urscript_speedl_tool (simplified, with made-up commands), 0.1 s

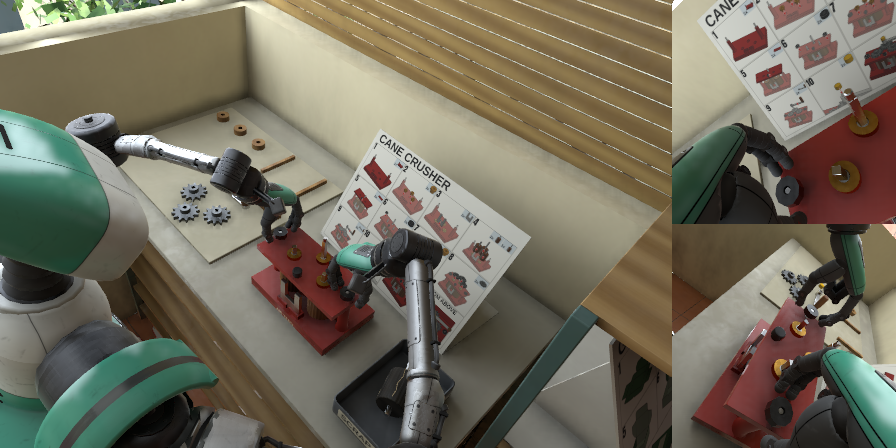R 89 708 568, 0 100 -1, -67 1 75, 44, tips 15 17 124, 24 76 125, 7 77 125, -10 41 66, -22 40 58. L -51 707 721, 0 100 -2, -69 -1 -73, 44, tips 15 -17 124, 24 -76 126, 7 -76 126, -10 -41 65, -21 -39 59. Base. Camera 846, 6 68 73, 100 -9 0

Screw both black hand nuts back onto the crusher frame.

right: speedl(in_tool([-0.005, 0.005, -0.001, -0.02, -0.01, -2.10]), a=5)
right: rq_move(137)
right: set_thumb([0.000, 0.000, 0.000])
right: set_index([0.000, 0.000, 0.000])
right: set_middle([0.000, 0.000, 0.000])
right: set_ring([0.000, 0.000, 0.000])
right: set_little([0.000, 0.000, 0.000])
left: speedl(in_tool([0.006, -0.005, 0.007, -0.05, -0.04, -2.09]), a=5)
left: rq_move(139)
left: set_thumb([0.000, 0.000, 0.000])
left: set_index([0.000, 0.000, 0.000])
left: set_middle([0.000, 0.000, 0.000])
left: set_ring([0.000, 0.000, 0.000])
left: set_little([0.000, 0.000, 0.000])
set_base([0.000, 0.000, 0.00])
